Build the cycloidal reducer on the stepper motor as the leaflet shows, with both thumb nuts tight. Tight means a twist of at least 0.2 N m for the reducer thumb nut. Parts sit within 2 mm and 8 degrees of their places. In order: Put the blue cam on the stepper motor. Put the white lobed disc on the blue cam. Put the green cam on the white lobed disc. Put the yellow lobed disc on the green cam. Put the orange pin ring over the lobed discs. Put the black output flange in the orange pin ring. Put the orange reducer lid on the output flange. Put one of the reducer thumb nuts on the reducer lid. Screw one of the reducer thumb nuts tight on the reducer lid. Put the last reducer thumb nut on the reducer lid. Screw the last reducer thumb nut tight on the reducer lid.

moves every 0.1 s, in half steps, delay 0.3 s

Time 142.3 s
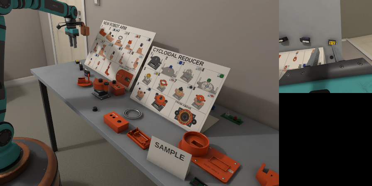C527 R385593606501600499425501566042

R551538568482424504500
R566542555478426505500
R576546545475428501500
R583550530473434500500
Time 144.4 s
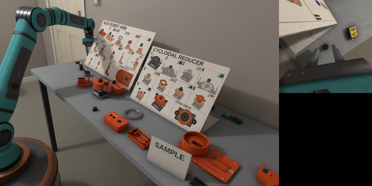C527 R409615631509596474405500469042

hold
R504514497
R504528496
R507544495
R505546494
R504540493
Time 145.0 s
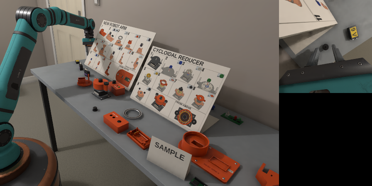C527 R409617631509596474405500469042

R501532494
hold
hold
R501500498
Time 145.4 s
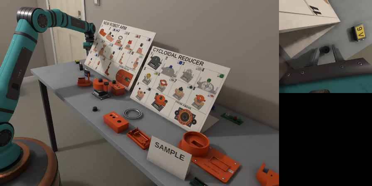C527 R410623630509596474405500469042

hold
R501498498500500500460
R501498498500500500460
R501498498500500500463
hold
